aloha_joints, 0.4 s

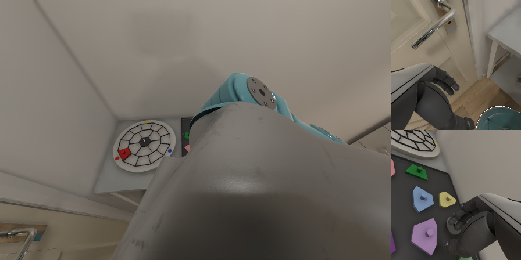R joints -57 15 62 95 86 -48 -47, 22 -614 92, 1 1 -100, 91 -42 0, 27, tips 16 26 124, 24 68 125, 7 68 125. L joints 13 18 -31 131 20 -114 63, 312 109 172, -37 -30 -88, -87 -22 44, 60, tips 15 -9 124, 21 -84 125, 4 -84 125. Torso joints 421. Base. Head -73 52. Camera 57 -72 671, 18 -59 -78, -96 -29 0
[0.226, 0.310, -0.536, 2.285, 0.354, -1.985, 1.099, 0.62, 0.015, -0.009, 0.124, 0.021, -0.084, 0.125, 0.004, -0.084, 0.125, -0.992, 0.268, 1.090, 1.665, 1.495, -0.831, -0.813, 0.28, 0.016, 0.026, 0.124, 0.024, 0.068, 0.125, 0.007, 0.068, 0.125, 0.421, 0.000, 0.000, 0.000, -1.275, 0.902]

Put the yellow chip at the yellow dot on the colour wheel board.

[0.224, 0.310, -0.537, 2.280, 0.352, -1.979, 1.098, 0.63, 0.015, -0.009, 0.124, 0.021, -0.084, 0.125, 0.004, -0.084, 0.125, -0.927, 0.208, 1.224, 1.397, 1.634, -0.981, -1.191, 0.28, 0.016, 0.026, 0.124, 0.024, 0.068, 0.125, 0.007, 0.068, 0.125, 0.422, 0.000, 0.000, 0.000, -1.274, 0.902]
